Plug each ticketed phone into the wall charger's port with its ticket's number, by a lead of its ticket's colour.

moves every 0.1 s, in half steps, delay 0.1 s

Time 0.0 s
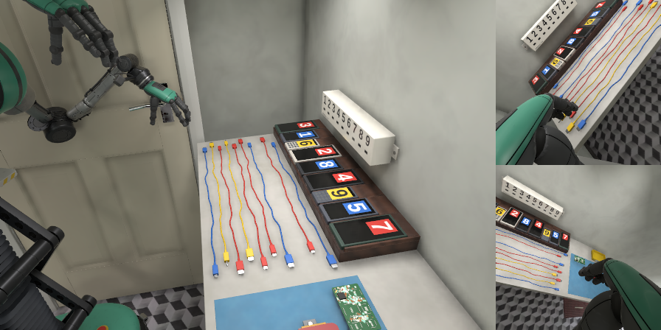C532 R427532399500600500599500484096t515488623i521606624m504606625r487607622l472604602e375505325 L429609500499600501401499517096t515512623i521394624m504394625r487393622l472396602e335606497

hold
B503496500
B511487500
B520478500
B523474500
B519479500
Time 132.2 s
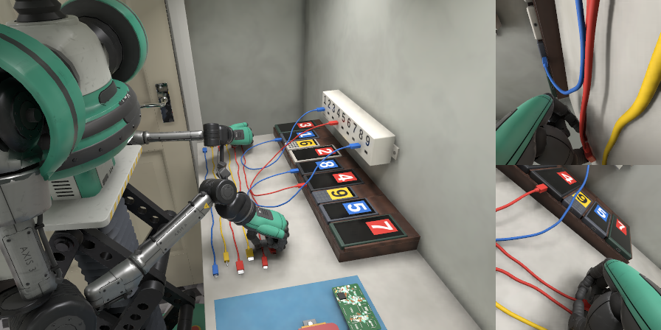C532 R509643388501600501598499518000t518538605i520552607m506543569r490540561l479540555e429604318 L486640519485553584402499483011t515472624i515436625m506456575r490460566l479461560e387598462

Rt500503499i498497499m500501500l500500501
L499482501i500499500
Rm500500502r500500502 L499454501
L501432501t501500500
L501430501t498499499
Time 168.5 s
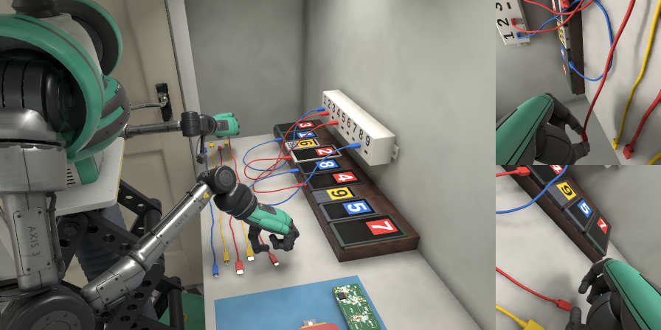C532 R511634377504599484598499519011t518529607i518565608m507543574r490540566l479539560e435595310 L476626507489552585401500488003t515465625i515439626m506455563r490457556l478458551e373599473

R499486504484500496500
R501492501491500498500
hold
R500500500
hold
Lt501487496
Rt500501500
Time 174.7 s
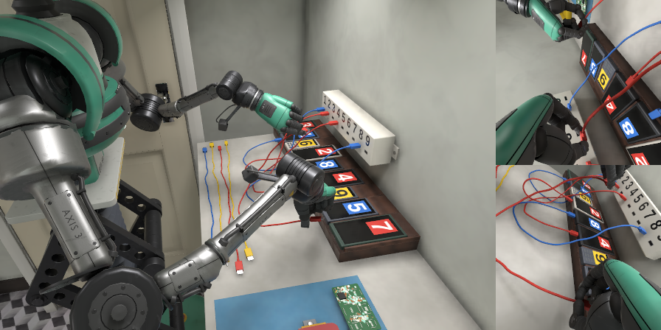C532 R531625389505600500533498594000t517539606i519553608m506544564r490543557l478542552e462584308 L533599451573556540457492590002t514464624i515440626m506455563r490457556l478458551e419595489

R508528483510466512500 L565500462494532495500e557474501
R508528483510468512500 L570508475496524496500e558478491
R506524484508470512500 L566516487497516497500
R505520486506474511500 L558522499
R502512491505482507500 L540518504499502499500
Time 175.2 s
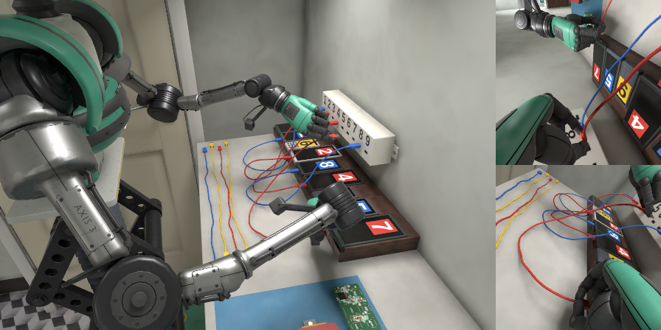C532 R533632384493599509504492600000t517539606i519553608m506545563r490543556l478542551e467584313 L550600442582554518481497598002t514464624i515440626m506455563r490457556l478458551e433589489

L517508502
L501502501t504478491i504523491
Lt503485495i502515495
L499500501t503488496i502512496
Lt502489496i502512496
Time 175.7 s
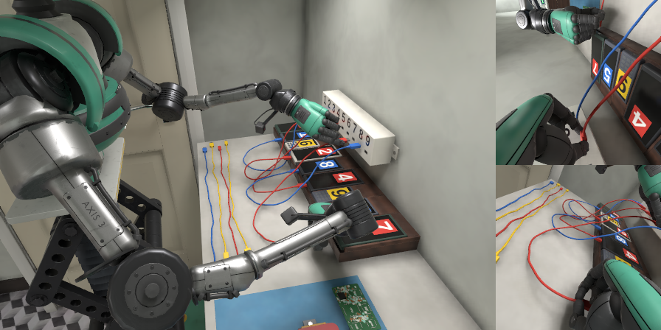C532 R533634383489599510496490599000t517539606i519553608m506545563r490543556l478542551e469584315 L555602442583554516482498598002t514464624i515439626m506455563r490457556l478458551e436587488

Lt502490497i502511497
Lt501491497i501510497
Li501509497
Lt501492498i501508498r500500501
Lm500500501l501500501
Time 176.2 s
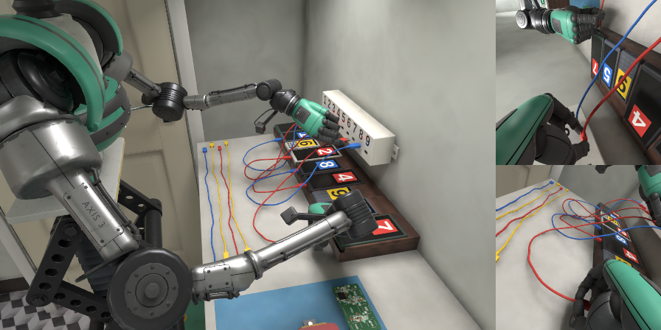C532 R533634383489599510496490599000t517539606i519553608m506545563r490543556l478542551e469584315 L555602442583554517481498598003t515465624i515439626m506455563r490457556l478458551e436587488

hold
Lt501493498m500501502r500501501
Ll500501501
hold
R504498501499498504500 L503498500497504500500i501508498m500500501r499500501
R510496501499496510500 L508498500494506503500
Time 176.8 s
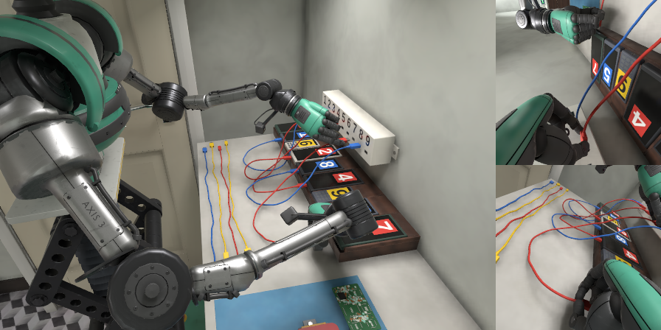C532 R533634383489599510496490599000t517539606i519553608m506545563r490543556l478542551e469584315 L555602442583554517481498598003t515465624i515439626m507456565r490458557l478459552e436587488

R513494501499496513500 L510500501493506505500l501500501
R513494501496496513500 L510500501493506502500
R508496500498498509500 L506498500
R503500497 L503494500
R500506500 L500494503
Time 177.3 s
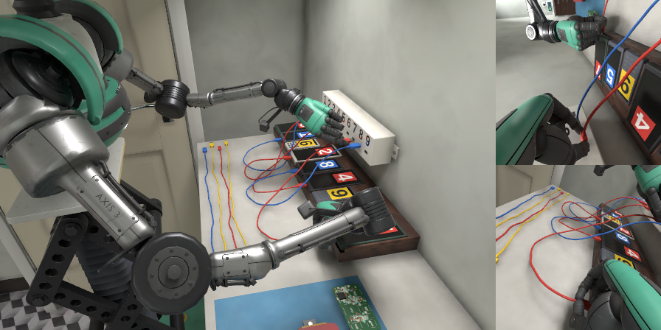C532 R535633383480598508494491599000t517539606i519553608m506545563r490543556l478542551e475583320 L558602442582556510486503599003t515465624i515439626m507456565r490458558l479459553e439586488

R499512504 L499496507
R499508507 L499502507
R500502506 L502504504
R501492501 L503504497
R503486497 L502500491
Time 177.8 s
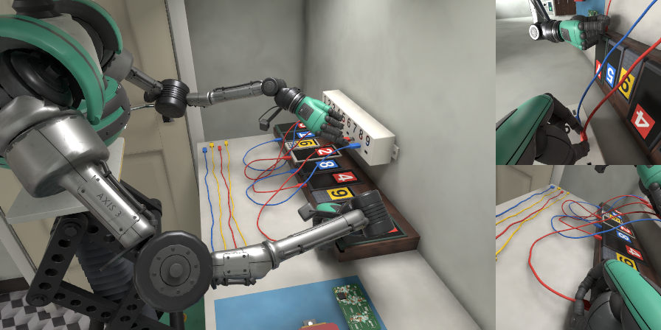C532 R535635384480598508494491599000t517539606i519553608m506545563r490543556l478542551e475583321 L558602443582556510486503599003t515465624i515439626m507456565r490458558l479459553e439585489

R504488493 L501496493
R503496494 L501494499
R501506499
R502512504 L503500503499502501500
R502510507 L504502504499504501500
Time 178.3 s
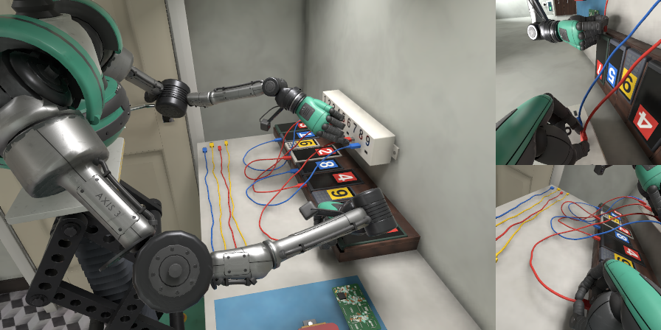C532 R536633383480598508494491599000t517539606i519553609m506545563r490543556l478542551e475583321 L558602442582556510486503599003t515465624i515439626m507456565r490458558l479459553e439585488

R502502507 L506502503500504500500
R507498504 L507502504t500492497i502509497
R514498502 L507502504500502500500t500491497i502510497r500500499l500499499
R520498502 L507502504t500489497i502511497m500499499r500500498
R524496500 Lt500487496i501512496m500499498l500499498
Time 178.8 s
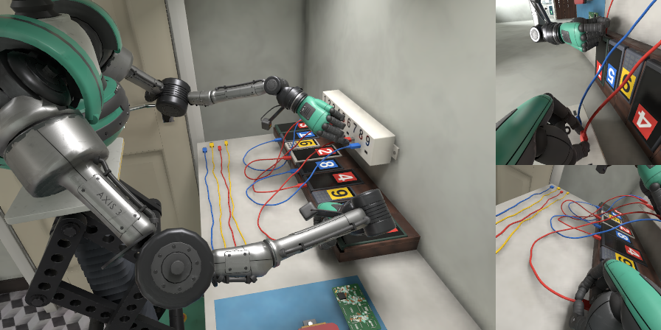C532 R536634384480598508494491599000t517539606i519553609m506545563r490543556l478542551e476583322 L558602443582556507489503599003t515466624i516439626m507456565r490458558l478459553e440584488

R528494502 Lt501486496i502513496r500499498
R531494502 Li502514495
Lt501490497i501510497m500500499
Lt501494498i500507498
R517496499 Lt501493498m500500501r500501501l501500501
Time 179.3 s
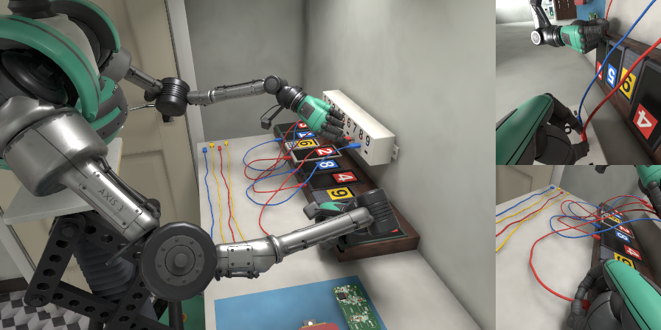C532 R537634384479598508493491599000t520538607i519553609m506545563r490543556l478542551e478582324 L558601443583556507489503599003t514465624i516439626m507455563r490457556l478458551e440584488

R507496498 Lm500501502r500501502l501501502
R506498497
Lt501491498i501508498
Lt501490497i502509497
Lt501488497i502511497m500499499r500499499l500499499
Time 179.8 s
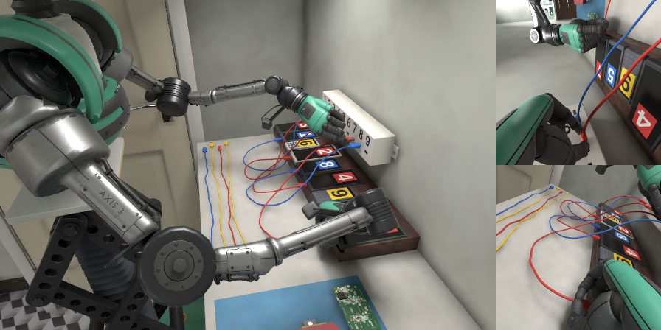C532 R537634384480598508494491599000t519539607i519553609m506545563r490543556l478542551e477583323 L559602443582556507489503599003t515466624i515439626m507456565r490458558l479459553e440584488

Lt501486495i502514495
Lt502478492i503521492r500500499
R506500500 Lt502474489i504526489r500500499
L506502503500502500500m500500499l500500499
L507502504500504500500i504526489
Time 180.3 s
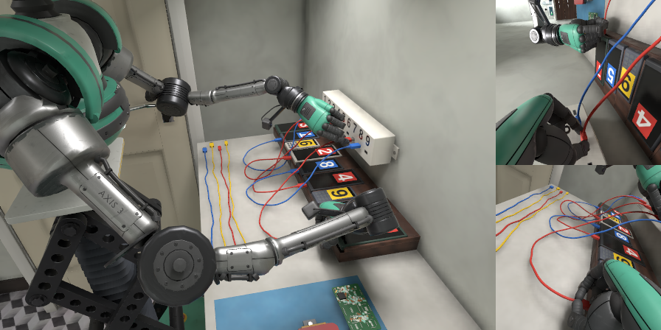C532 R537634384480598508494491599000t519539607i519553609m506545563r490543556l478542551e476583323 L559602443582556507489503599002t515464624i516440626m507455564r490457557l478458552e440584488

L509502502r500500499
L511502500
L513502501
L514502502
hold
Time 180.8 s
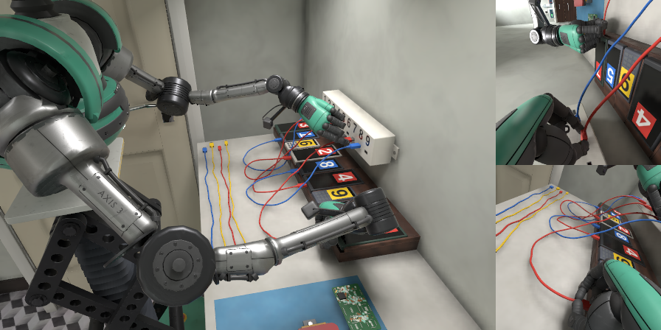C532 R537634384480598508494491599000t519539607i519553609m506545563r490543556l478542551e476583323 L559602443582556505491503600002t515464624i517439626m507455563r490457556l478458551e441584488

hold
hold
hold
Lt505468485i505533483
L513502501t505466483i505535481
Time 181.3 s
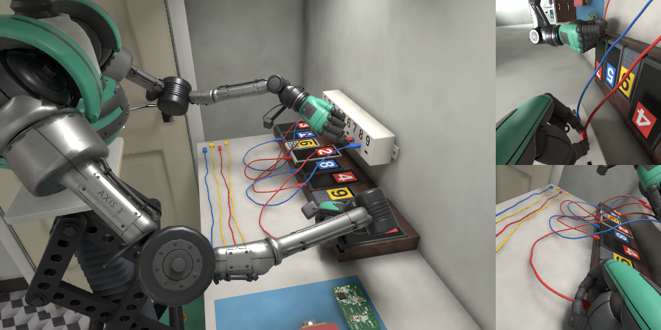C532 R537634384480598508494491599000t519539607i519553609m506545563r490543556l478542551e477583323 L559602443582556505491503600002t515464624i517439626m507455563r490457556l478458551e441584488

L514502502
L517502505
L519502506
L519504506
L521504506
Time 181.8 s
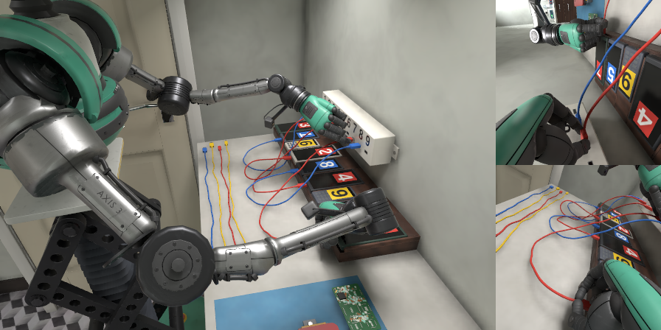C532 R537633384480598508494491599000t519539606i519553609m506545563r490543556l478542551e477583323 L560602443582556505492503600001t517463624i516439626m507455563r490457556l478458551e442583488

Rt501515491i503486490 L524504509
L526504510t502467483i507536480
R507502501 L524506509
hold
hold
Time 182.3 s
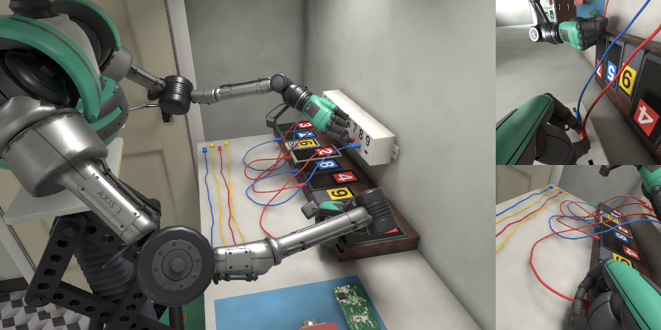C532 R537633384480598508494491599000t519539607i519553609m506545563r490543556l478542551e477583323 L561602444582556505492503600001t518463624i516439626m507455563r490457556l478458551e443582487

L514506505
L509504502
hold
hold
hold
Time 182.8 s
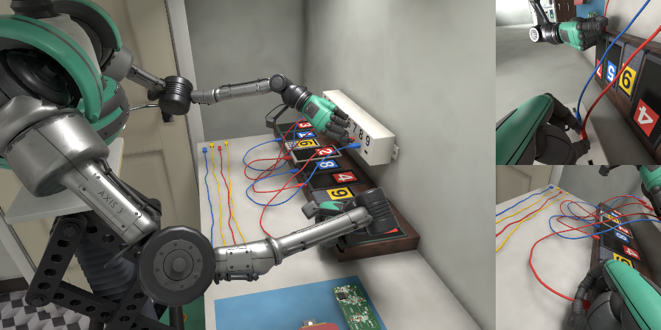C532 R537634384480598508494491599000t519539607i519553609m506545563r490543556l478542551e477583323 L561602443582556505491503600001t517463624i516439626m507455563r490457556l478458551e443583487

hold
R514500499
R520500499
R525500499
R531500499
hold
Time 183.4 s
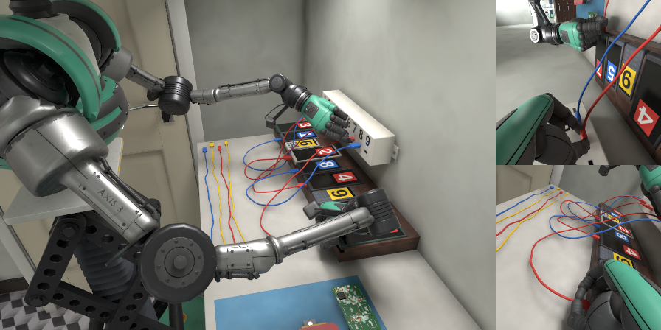C532 R537634384479598508494491599000t520539607i519553609m506545563r490543556l478542551e477582324 L561602443583556505491503600001t517463624i516439626m507455563r490457556l478458551e443583487

hold
R521500503
R522500509
R520500511
R520500508
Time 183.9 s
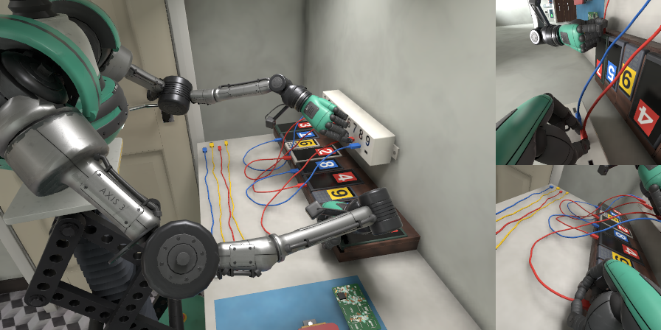C532 R538634384480598508494491599000t520539607i519553609m506545563r490543556l478542551e478582325 L561602443583556505491503600001t517463624i516439626m507455563r490457556l478458551e443583487

R509500502
R499500499
R497500497
hold
hold
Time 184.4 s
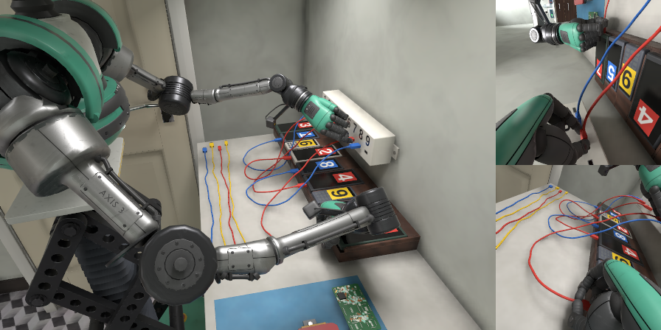C532 R538634384480598508494491599000t519539607i519552609m506545563r490543556l478542551e477583323 L561602443582556505491504600001t517463624i516439626m507455563r490457556l478458551e443583487

hold
hold
hold
L503502500500500500500
hold
hold
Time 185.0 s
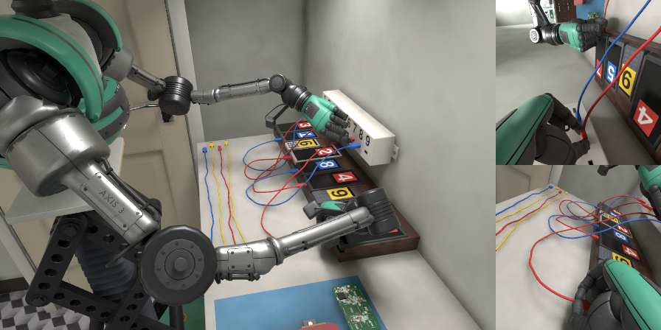C532 R538634384480598508494491599000t519539607i519552609m506545563r490543556l478542551e477583323 L561602443582556505492503600001t517463624i515440626m507455563r490457556l478458551e442583488

hold
L501500499
Lt504466483i507535481
hold
hold
hold
L500500500
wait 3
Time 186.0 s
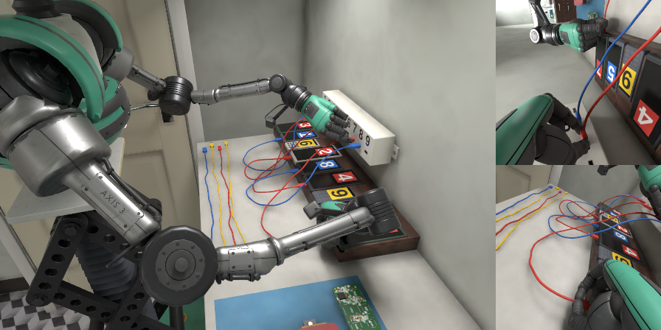C532 R538634384480598508494491599000t519539607i519552609m506545563r490543556l478542551e477583323 L561602443582556505491503600001t517463624i516439626m507455563r490457556l478458551e442583488

Rt501514491i503487490 Lt503478491i504523491
Rt500507495i501494494m500499503r500499502l501499502 Lt500496499i500504499
Rt499498499i499504498m500498507r500498507l501498505 Lt499501500i499499500
Rt499493501i499509499m500499507r500498509l501498507 Lt498501500
Rt499491502i499509500m500500504l500499506 Lt500502499i499499499
Rt499492502i499508501m500500502r500500504 Lt500502499i499498499
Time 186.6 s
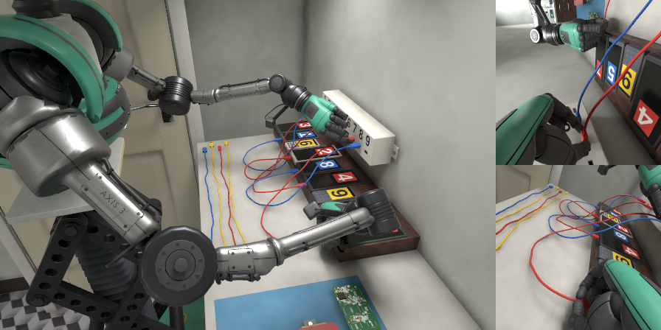C532 R538634384480598508494491599000t518537606i519556607m507543569r490540562l479540556e477583323 L561602443582556505491503600005t517466624i517437626m507455563r490457556l478458551e442583488

Rt500498499i500502500m500500502l500500502 Lt499506500i498496499m500501503r500501502l500501502
Rm500500502 Lm500501506r500501504l500501503
Rm500500503 Li499499500l501502506
Li500501500m500502505r500501506
R500492500 L499494499t499500500m500502504r500501505l500500503
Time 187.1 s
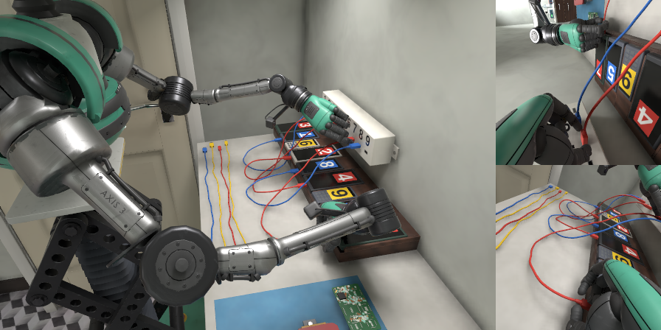C532 R538634384480598508494491599007t517531606i518563608m507544573r490540566l479539560e477583323 L561602443582556505491503600012t516471624i515433625m507456568r490458559l478460554e442583488

R499476499 L497484500r500501505l500500502
R496456499 L490470499m499500502r500500502
R490438499 L472458495r500500502l501500501
R489432498 L459456492m500499501l501500501
R489440498 L456464492m500499501
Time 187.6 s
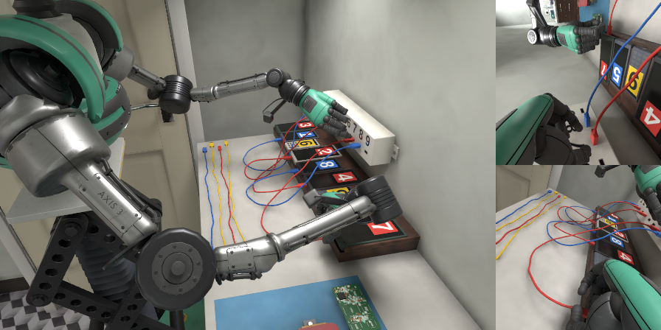C532 R537625384480598508494491599007t518531606i518563608m507543574r490540566l479539560e476581320 L558596443582556505491503600011t515472624i515434625m506458572r490459565l478461558e441583490

R491458498 L466476493m500499501
R494480500 L484488496m500499501l500500501
Lm500499501
R500500500 Lm500499501
L500500500
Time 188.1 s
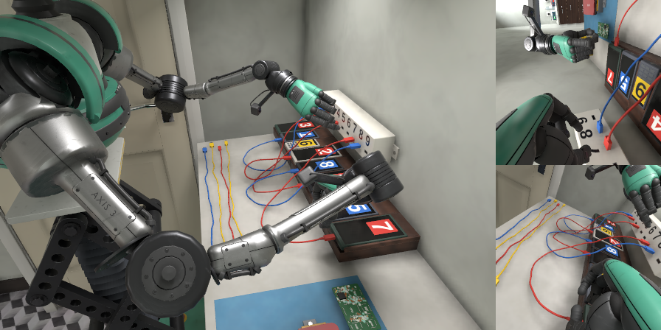C532 R535616384480598508494491599007t518531606i518563608m507543574r490540566l479539560e476580317 L551591442582556505491503600011t515472624i515434625m506457573r490459566l479461560e437583493

Lt500501500i499500500
Lt500507502i499491502
Lt500521503i499477502
Lt500533500i500467499
Lt500532497i501471496
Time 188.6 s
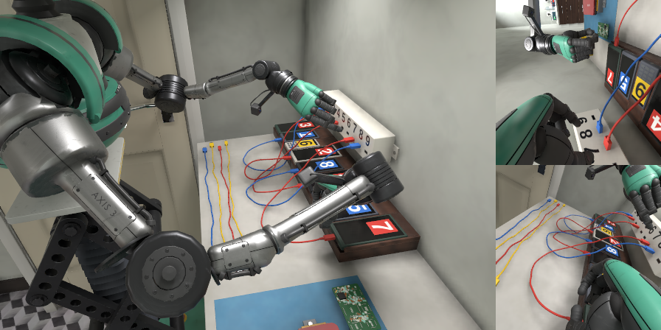C532 R535616384480598508494491599007t518531606i518563608m507543574r490540566l479539560e476580317 L551591441582556505491503600033t515485627i514418628m506456574r490459566l479461560e437583493

Lt500521496
hold
hold
Li500499500
hold
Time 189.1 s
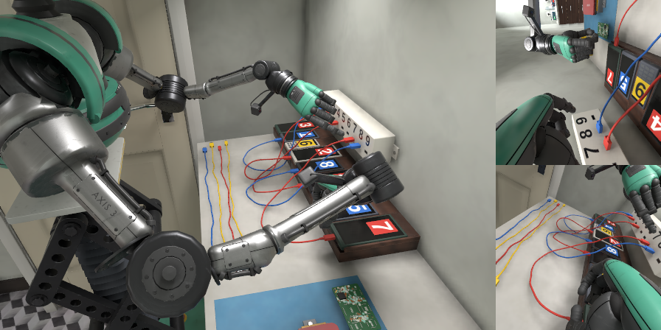C532 R535616384480598508494491599007t518531606i518563608m507543574r490540566l479539560e476580317 L551591442582556505491503600071t515512623i515395624m506456574r490459566l479461560e437583493

Rt500499503i499502504
Rt500490511i497512513
Rt501477518i497529517
Rt500464514i498533511
Rt499470507i500526503
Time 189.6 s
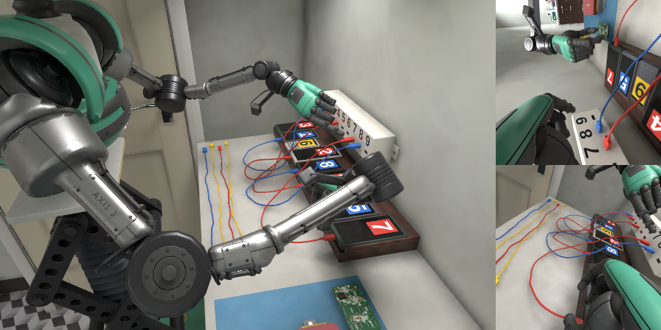C532 R535616384480598508494491599034t518515621i515584624m507544574r490540566l479539560e476580317 L551591442582556505491503600072t515512623i515394624m506456574r490459566l479461560e437583493

Rt497481499i501515498
Rt498491498
hold
hold
hold
R493500499495506493500t500509501i500497500 L488502510494490500500t500490501i500504501
